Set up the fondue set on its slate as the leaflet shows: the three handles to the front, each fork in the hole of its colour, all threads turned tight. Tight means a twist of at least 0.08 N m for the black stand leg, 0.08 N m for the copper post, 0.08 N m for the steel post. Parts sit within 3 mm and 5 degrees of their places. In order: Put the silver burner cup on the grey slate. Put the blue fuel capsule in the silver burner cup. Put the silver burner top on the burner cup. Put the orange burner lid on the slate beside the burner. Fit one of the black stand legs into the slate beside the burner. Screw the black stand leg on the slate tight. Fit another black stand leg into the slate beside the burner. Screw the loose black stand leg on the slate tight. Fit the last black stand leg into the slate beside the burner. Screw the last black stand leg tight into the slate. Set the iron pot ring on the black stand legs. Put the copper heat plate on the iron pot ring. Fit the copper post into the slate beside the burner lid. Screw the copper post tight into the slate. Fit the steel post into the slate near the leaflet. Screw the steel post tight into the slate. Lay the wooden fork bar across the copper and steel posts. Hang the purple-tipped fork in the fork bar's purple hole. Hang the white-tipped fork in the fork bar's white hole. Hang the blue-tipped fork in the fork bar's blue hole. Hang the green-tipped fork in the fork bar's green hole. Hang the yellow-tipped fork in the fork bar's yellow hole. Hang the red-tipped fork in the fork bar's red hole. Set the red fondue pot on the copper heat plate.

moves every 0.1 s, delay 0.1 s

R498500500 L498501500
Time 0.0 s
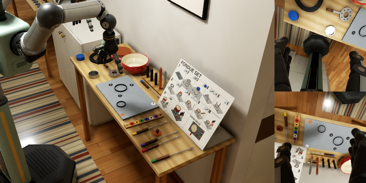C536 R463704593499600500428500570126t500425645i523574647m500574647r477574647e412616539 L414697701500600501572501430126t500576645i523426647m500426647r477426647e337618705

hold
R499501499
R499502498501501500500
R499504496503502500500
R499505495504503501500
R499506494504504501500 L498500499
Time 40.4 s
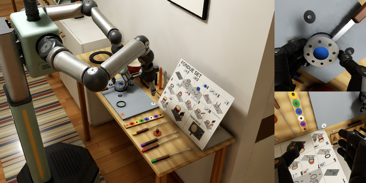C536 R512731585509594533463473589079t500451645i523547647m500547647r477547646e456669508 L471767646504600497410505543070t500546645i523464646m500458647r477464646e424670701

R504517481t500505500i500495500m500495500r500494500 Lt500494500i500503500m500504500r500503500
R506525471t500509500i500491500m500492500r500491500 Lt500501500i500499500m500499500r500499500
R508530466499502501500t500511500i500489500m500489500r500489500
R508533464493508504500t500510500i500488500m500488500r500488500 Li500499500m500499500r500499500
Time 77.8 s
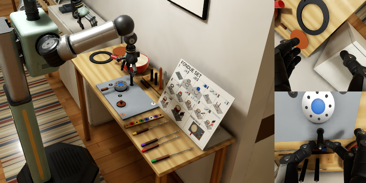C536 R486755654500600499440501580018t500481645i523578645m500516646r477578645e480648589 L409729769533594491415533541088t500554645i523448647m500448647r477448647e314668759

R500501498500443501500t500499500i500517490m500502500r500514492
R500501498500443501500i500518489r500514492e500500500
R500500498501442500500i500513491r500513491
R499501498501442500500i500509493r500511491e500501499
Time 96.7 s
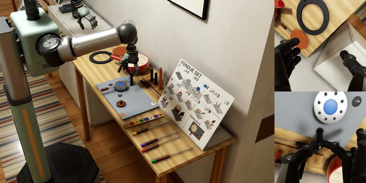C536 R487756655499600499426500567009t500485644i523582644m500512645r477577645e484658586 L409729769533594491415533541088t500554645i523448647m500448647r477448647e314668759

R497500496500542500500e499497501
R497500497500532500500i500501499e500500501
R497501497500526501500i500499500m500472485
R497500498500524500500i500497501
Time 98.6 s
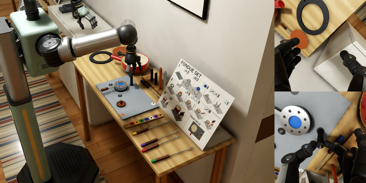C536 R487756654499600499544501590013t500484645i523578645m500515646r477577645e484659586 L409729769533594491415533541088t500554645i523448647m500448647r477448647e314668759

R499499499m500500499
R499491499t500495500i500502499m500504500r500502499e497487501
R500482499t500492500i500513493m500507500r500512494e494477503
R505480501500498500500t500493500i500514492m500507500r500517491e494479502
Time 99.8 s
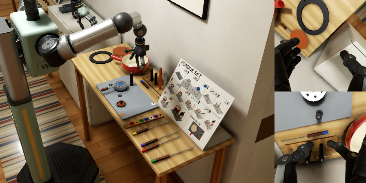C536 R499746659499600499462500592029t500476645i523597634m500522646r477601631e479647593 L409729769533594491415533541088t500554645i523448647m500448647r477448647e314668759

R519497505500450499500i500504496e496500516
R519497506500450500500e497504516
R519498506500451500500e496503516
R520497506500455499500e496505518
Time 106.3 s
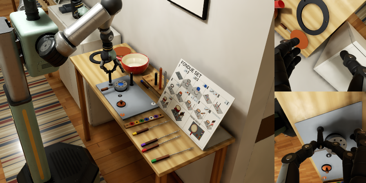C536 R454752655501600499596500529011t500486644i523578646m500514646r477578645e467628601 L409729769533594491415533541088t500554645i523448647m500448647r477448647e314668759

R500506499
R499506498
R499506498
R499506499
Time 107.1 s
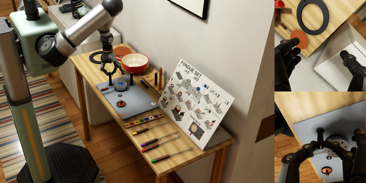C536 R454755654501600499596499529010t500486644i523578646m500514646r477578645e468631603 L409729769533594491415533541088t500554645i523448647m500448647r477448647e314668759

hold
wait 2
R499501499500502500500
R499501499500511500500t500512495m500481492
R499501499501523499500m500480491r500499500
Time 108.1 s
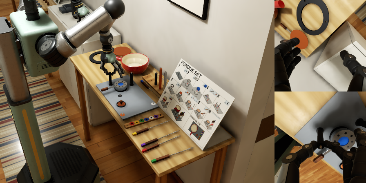C536 R454755655502600499597498475010t500486644i523578646m500514646r477577645e471634602 L409729769533594491415533541088t500554645i523448647m500448647r477448647e314668759

R499501498501558500500
R499501497501558500500e506509496
R499501497501557499500
R498501497501558499500
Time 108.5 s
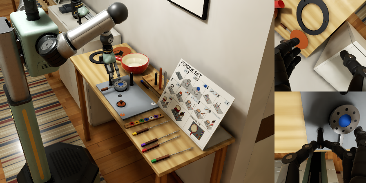C536 R454755655501600499544499410010t500486644i523578646m500514646r477577645e474638599 L409729769533594491415533541088t500554645i523448647m500448647r477448647e314668759

R498501497501557500500t500512495m500482492
R498501497501557500500e505509497
R498501498501557500500
R498501498501557500500t500512495m500484493
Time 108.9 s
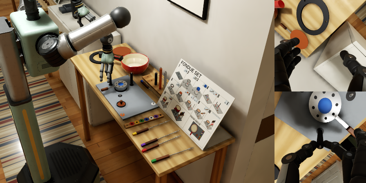C536 R454755655502600499460500408010t500485645i523578646m500513646r477577645e476643598 L409729769532594491415533541088t500554645i523448647m500448647r477448647e314668759

R498501498501557500500e504508497
R498501498501556500500
R498501498501558500500
R498501498501557500500e503508499
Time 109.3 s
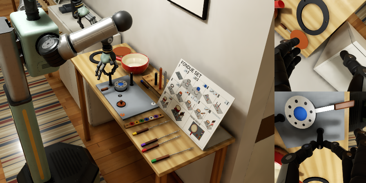C536 R454755655502600499408501460010t500484645i523578646m500512646r477577645e479648596 L409729769532594491415533541088t500554645i523448647m500448647r477448647e314668759

R498501498501557500500
R498501498501557500500
R498501498501556500500e503508498
R498501498501557500500
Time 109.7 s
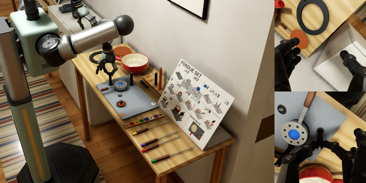C536 R454755655502600499415502552010t500484645i523578646m500512646r477577645e480652595 L409729769533594491415533541088t500554645i523448647m500448647r477448647e314668759

R498501498501558500500e500502501
R498501498501558500500e498495502
R498501498501557500500
R498501498501555500500e501504500
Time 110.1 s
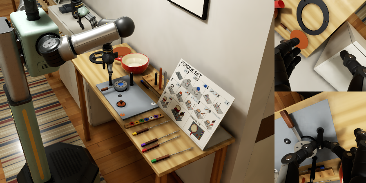C536 R454755655502600499485501599010t500485645i523578646m500513646r477577645e481653595 L409729769533594491415533541088t500554645i523448647m500448647r477448647e314668759

R499501498501543500500
R499501499501530500500
R498501499500517500500
hold
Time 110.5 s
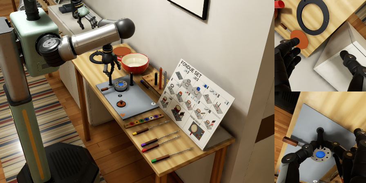C536 R454755655502600499548500588010t500485644i523578646m500513646r477577645e481656595 L409729769533594491415533541088t500554645i523448647m500448647r477448647e314668759

hold
hold
Rt500506498m500491497
R499500499500497500500t500499500m500499500
R499501499501488501500m500501500
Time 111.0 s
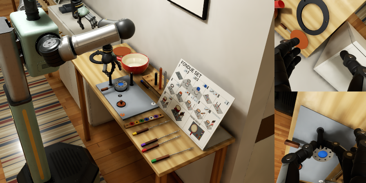C536 R454755655502600498553500585011t500485644i523578646m500514646r477577645e481656595 L409729769533594491415533541088t500554645i523448647m500448647r477448647e314668759

R500502499501476502500t500499500
R500501499500461502500t500499500e498491499
R501501499500448500500m500501500
R500501499500442500500t500498500m500502500
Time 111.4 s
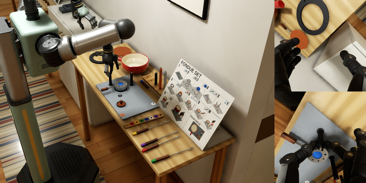C536 R454756655500600499522501598014t500484645i523578646m500516646r477577645e481655594 L409729769533594491415533541088t500554645i523448647m500448647r477448647e314668759

R499501499500441500500e496488503
R499500499500440500500t500498499
R499500498500441500500
R499501498500441500500t500500499e495488503
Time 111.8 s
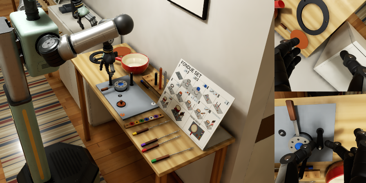C536 R454755655500600499439501579018t500482645i523578646m500517646r477577645e480650595 L409729769533594491415533541088t500554645i523448647m500448647r477448647e314667759

R500501498500442500500t500499500i500506497r500506497
R500500498500442500500i500514492r500513493
R499500498500442500500t500499501i500517489m500501500r500514492e494488504
R499501499500441500500i500516489r500517490
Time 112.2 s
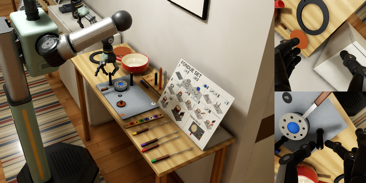C536 R454756654500600499401500514019t500481644i523580644m500517646r477580644e478646596 L409729769533594491415533541088t500554645i523448647m500448647r477448647e314668759

R500501499500442500500i500512491r500514491
R501501498500441500500i500508494e493487504
R500501498500441500500i500505496r500505496
R500500499500441500500
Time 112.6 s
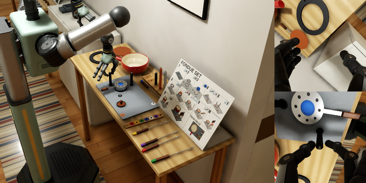C536 R454756654500600499434499425020t500480645i523599632m500518646r477600632e475641598 L409729769533594491415533541088t500554645i523448647m500448647r477448647e314667759

R500500499500442500500e492488504
R500501499500442500500i500501499
R500501498500441500500i500501499r500501499
R500500499500441501500e498497501
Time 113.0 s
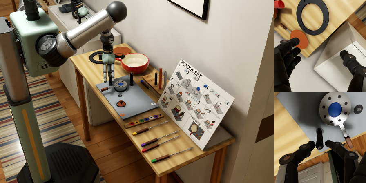C536 R454756654500600499516499401020t500480645i523602630m500518646r477602630e472636600 L409729769533594491415533541088t500554645i523448647m500448647r477448647e314668759

R500500499500441500500
R500501499500442500500r500502498e499498500
R500501499500443500500e501502499
R499501499500454500500
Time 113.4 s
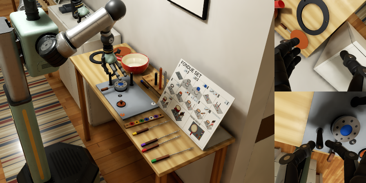C536 R454755654500600499586499449020t500480645i523602629m500518646r477601631e471635601 L409729769533594491415533541088t500554645i523448647m500448647r477448647e315668759

R500501499500469500500
R500501499500483500500
hold
hold
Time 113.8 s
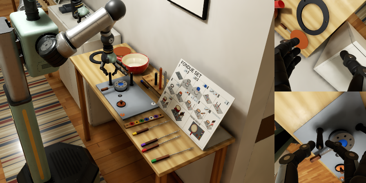C536 R454756655500600499600500498020t500480645i523602629m500518646r477601631e471635601 L409729769533594491415533541088t500554645i523448647m500448647r477448647e314668759

R500500498t500502500m500499500r500502498
R500500497t500505500m500496500
hold
R499500498501502500500t500504500m500496500r500502498
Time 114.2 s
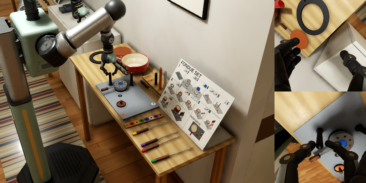C536 R454755654500600499600500498019t500481645i523602629m500518646r477601631e471634601 L409729769533594491415533541088t500554645i523448647m500448647r477448647e314668759

R499500499501511500500t500503498i500499501m500495498r500501499
R500501499500523500500t500509496i500496504m500487494r500499501
R500501498500539500500t500514493i500494505m500480490r500496504
R500500498500552500500t500515493i500494505m500480490r500493505e506508495
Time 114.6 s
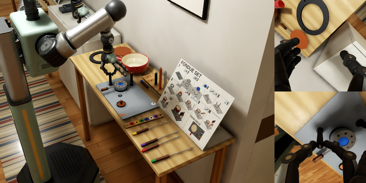C536 R454755654500600499598500481012t500484645i523602630m500513646r477600632e472636600 L409729769533594491415533541088t500554645i523448647m500448647r477448647e314668759

R500500498501558500500t500516493i500494505m500479490r500493506
R500500498501558500500t500517493i500494505m500478490r500493505
R500500498500559500500i500493505r500493504e505508497
R500500498500559500500r500493504
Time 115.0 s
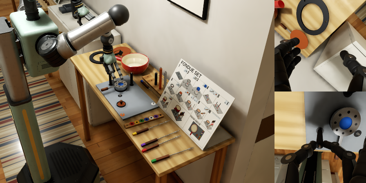C536 R454755654500600500553500415010t500484644i523595636m500512645r477592638e475641597 L409729769533594491415533541088t500554645i523448647m500448647r477448647e314668759

R500500498500560500500m500480490r500494503
R501500498500559500500t500516493i500495503m500481490r500493504e505509496
R501501498500559500500t500515493i500495503m500482491r500493503
R501501498500559500500t500515494i500495503m500483492r500494503e504508497
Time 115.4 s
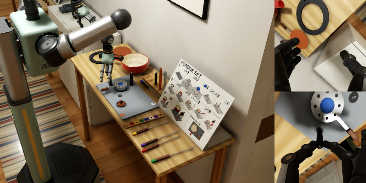C536 R453755654500600500468500405010t500484645i523589640m500512645r477584642e478645596 L409729769533594491415533541088t500554645i523448647m500448647r477448647e314668759

R501500497500558500500t500514494i500496502r500496502
R500500497500559500500
R500501497500560500500e503508498
R500501497500560500500i500497501m500483492
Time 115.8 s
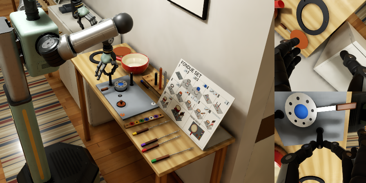C536 R453755655500600500412500453010t500484644i523584643m500512645r477579645e480650595 L409729769533594491415533541088t500554645i523448647m500448647r477448647e314668759

R500501496500559500500
R500501496500559500500e503508498
R499501496499559501500i500497501e502506499
R499501497499558501500e501503500
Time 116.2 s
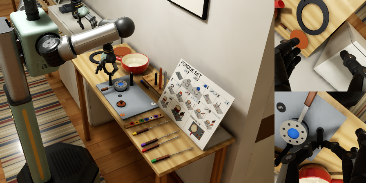C536 R454756655500600500408500540010t500485644i523580644m500512645r477578645e481654594 L409729769533594491415533541088t500554645i523448647m500448647r477448647e314668759

R499501497500557500500e499496501
R499501497500559500500
R499501497500559500500e501504500
R499501497500556500500
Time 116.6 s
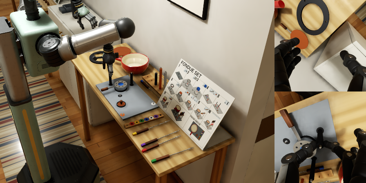C536 R454756655500600500472500596010t500485644i523578645m500513646r477578645e482655593 L409729769533594491415533541088t500554645i523448647m500448647r477448647e314667759

R498501498500545500500
R499500498500531500500
R499500498500516500500
hold
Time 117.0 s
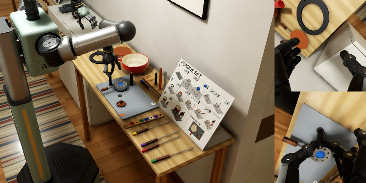C536 R454756655500600500549500587010t500485644i523578645m500513646r477578645e482658593 L409729769533594491415533541088t500554645i523448647m500448647r477448647e314667759

hold
Rt500510496m500485494e498492501
R499500499500498500500t500503499m500495498e497488502
R499499499500489500500t500499500m500501500e495485504
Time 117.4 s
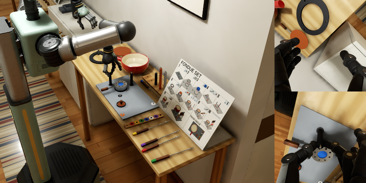C536 R454756654500600500552500585010t500485644i523578645m500513646r477578645e482657593 L409729769532594491415533541088t500554645i523448647m500448647r477448647e314668759

R499500499500477500500
R499500499500461500500t500499500e496489503
R499500499500449500500t500499500m500500499
R499500499500444500500t500498500m500501500
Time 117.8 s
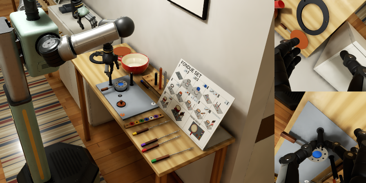C536 R454755655500600499521500598014t500484645i523578645m500515646r477578645e481652594 L409729769533594491415533541088t500554645i523448647m500448647r477448647e314668759

R499501498500442500500
R499501498500443500500m500501500
R499501498500442500500
R500501499500442500500i500502499r500502499e495489504
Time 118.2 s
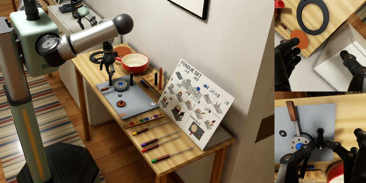C536 R454755654500600500440500580017t500482645i523578645m500516646r477578645e480649595 L409729769533594491415533541088t500554645i523448647m500448647r477448647e314668759

R500500499500441500500t500499500i500512494m500501500r500513493
R499500498500442500500i500517491r500518489
R499501498500442500500t500498500m500502501r500518488e494488504
R500501498500443499500i500512491r500513491
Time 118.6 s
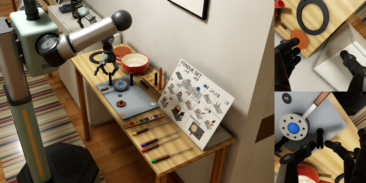C536 R453755654500600499400500505018t500481645i523588640m500517646r477588640e478645596 L409729769533594491415533541088t500554645i523448647m500448647r477448647e314668759

R500500499500442499500t500499500r500508494
R500501499500442500500r500505496e494488503
R500501499500443500500i500504496
R500501498500443500500r500502498
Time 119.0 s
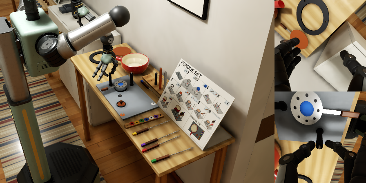C536 R454755654500600499431500427021t500480645i523595635m500518647r477601631e475641598 L409729769533594491415533541088t500554645i523448647m500448647r477448647e314668759

R500500498500443500500e493488503
R500500499500443500500r500503497
R500501499500442500500i500505496
R500501499500443500500
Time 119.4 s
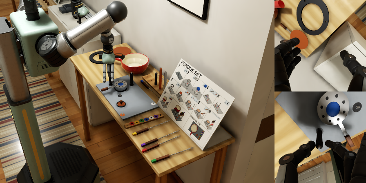C536 R454755654500600499511499401021t500480645i523595635m500518647r477600631e472636599 L409729769533594491415533541088t500554645i523448647m500448647r477448647e314668759

R500500499500442500500e501500498
R500500499500441500500i500504496
R500501498500444500500i500503497
R500501499500455500500i500503497e502502499
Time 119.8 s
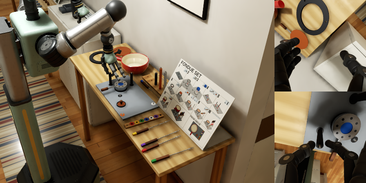C536 R454755654500600499582500443021t500480645i523600632m500518647r477600631e472635600 L409729769533594491415533541088t500554645i523448647m500448647r477448647e314668759

R499501499500469500500i500503498
R500501499500483500500
Ri500504497
Ri500502498
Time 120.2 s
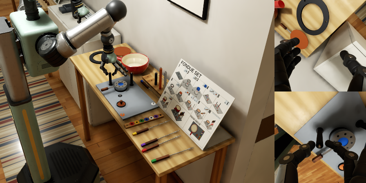C536 R454755654500600499599500490021t500480645i523601631m500518647r477600631e472635600 L409729769533594491415533541088t500554645i523448647m500448647r477448647e314667759

hold
Rt500501500m500498500r500502498
R499502499t500505500m500495500
R499502499501500500500
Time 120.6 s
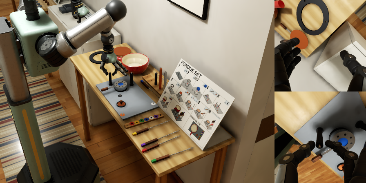C536 R454755654500600499600500490021t500480645i523600631m500518647r477600631e472635600 L409729769533594491415533541088t500554645i523448647m500448647r477448647e314667759

Rm500496500
R500500498500502500500t500503499i500502498m500494498
R500500498500511500500t500508496i500499500m500486493r500499500
R500501499500523500500t500513494i500496503m500479490r500496503
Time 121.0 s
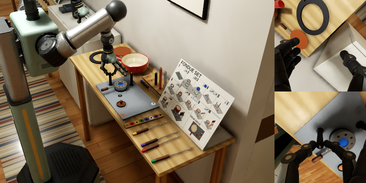C536 R454755654500600500599500489013t500483645i523600632m500514647r477600632e472636600 L409729769533594491415533541088t500554645i523448647m500448647r477448647e314667759

R499501499500539500500t500512495i500494505m500482492r500494505
R499500498501552500500t500512495i500495504r500495503
R500500498501557500500t500515494i500497502m500479490r500497502
R500500498500558500500i500497502r500498502
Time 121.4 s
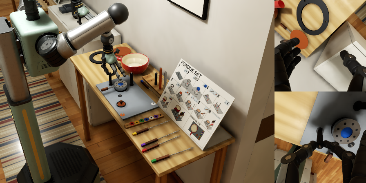C536 R454756654500600500580500439010t500484644i523592638m500512646r477592638e475639598 L409729769533594491415533541088t500554645i523448647m500448647r477448647e314667759

R500500499500559500500r500494504e504508497
R500500499500558500500t500515494i500497502m500480491r500496503
R500500498500557500500t500514494m500481491r500499501
R500500498500558500500e504508498
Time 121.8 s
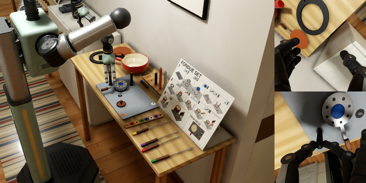C536 R454756654500600500505500400010t500484644i523589640m500512646r477586642e477644596 L409729769533594491415533541088t500554645i523448647m500448647r477448647e314668759

R500500498501558500500t500513495m500482492
R500500498501559500500
R500500498500557500500m500483492e503508498
R500501498500558500500t500512495
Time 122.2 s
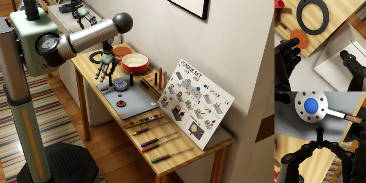C536 R453756655500600500434500425010t500484644i523587641m500512646r477587641e480649595 L409729769533594491415533541088t500554645i523448647m500448647r477448647e314668759

R500501498500558500500e503507499
R500500497500557501500m500484493
R500501497500557501500
R499501497500558500500e502507499
